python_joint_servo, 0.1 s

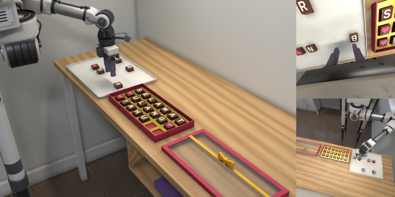R joints -85 102 98 127 -95 -76 -41, 597 143 70, 1 0 -100, -1 -100 0, 42. Torso joints 603. Base. Camera 62 -1114 706, 43 76 -50, 86 -51 -4
arm.servo_j([-1.477, 1.779, 1.708, 2.219, -1.656, -1.328, -0.707])
arm.gripper.move(0.042)
torso.move(0.603)
base.move(0.000, 0.000, 0.000)

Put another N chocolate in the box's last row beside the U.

arm.servo_j([-1.560, 1.768, 1.720, 2.114, -1.662, -1.335, -0.518])
